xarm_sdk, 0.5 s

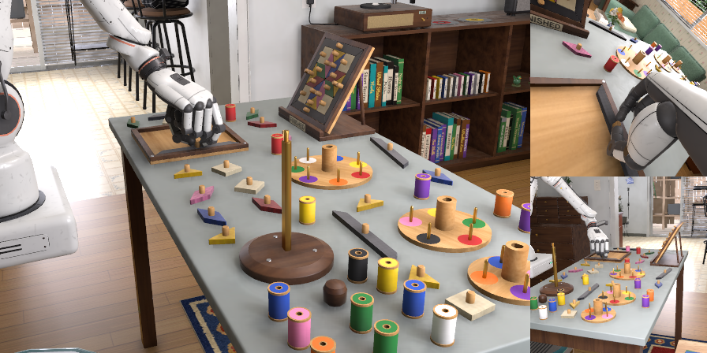R 502 173 779, 4 -5 -100, 68 -73 6, 2, tips 24 49 154, 26 81 157, 9 64 89, -14 60 80, -31 60 72. Base. Camera 98 -1131 1246, 37 85 -37, 91 -41 -1
arm.set_servo_cartesian([502.0, 172.9, 779.1, 176.3, 0.1, 42.6])
arm.set_gripper_position(15)
arm.move_thumb(24.3, 48.9, 154.3)
arm.move_index(26.4, 81.4, 156.8)
arm.move_middle(9.0, 63.9, 88.6)
arm.move_ring(-14.4, 60.4, 79.8)
arm.move_little(-31.1, 59.6, 72.3)
base.move(0.0, 0.0, 0.0)

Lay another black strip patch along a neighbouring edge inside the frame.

arm.set_servo_cartesian([505.3, 158.2, 814.0, 177.0, 0.2, 41.1])
arm.set_gripper_position(81)
arm.move_thumb(24.2, 42.2, 153.9)
arm.move_index(24.2, 91.4, 156.8)
arm.move_middle(9.0, 61.3, 103.4)
arm.move_ring(-14.3, 56.9, 91.5)
arm.move_little(-30.2, 56.2, 81.7)
